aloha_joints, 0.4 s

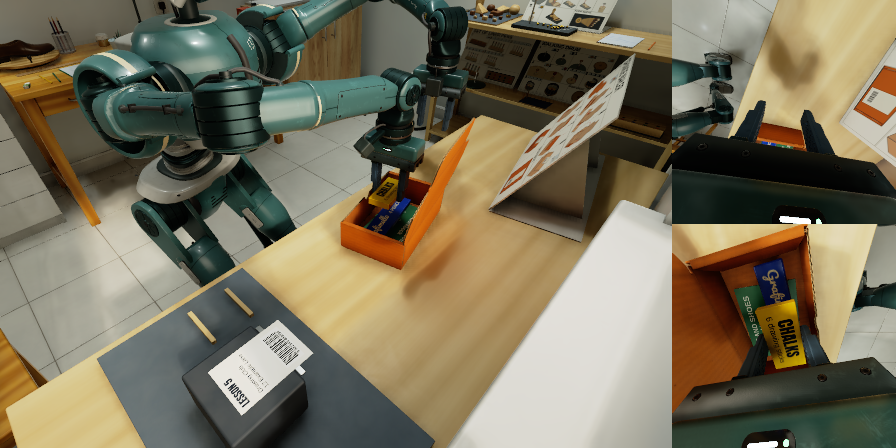R joints 103 11 -103 83 -76 82 -17, 475 0 892, 0 0 -100, -100 8 0, 44. L joints 125 41 -125 94 -65 78 -51, 491 234 947, 1 -1 -100, 100 -5 1, 50. Torso joints 298. Base. Camera 678 -609 1339, -36 67 -64, 89 46 -1
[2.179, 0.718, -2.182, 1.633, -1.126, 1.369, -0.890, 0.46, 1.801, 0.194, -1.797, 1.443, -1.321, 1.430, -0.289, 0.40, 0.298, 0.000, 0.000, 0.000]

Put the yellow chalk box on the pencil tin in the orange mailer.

[2.180, 0.719, -2.182, 1.634, -1.126, 1.369, -0.889, 0.46, 1.751, 0.192, -1.827, 1.447, -1.365, 1.382, -0.282, 0.30, 0.298, 0.000, 0.000, 0.000]
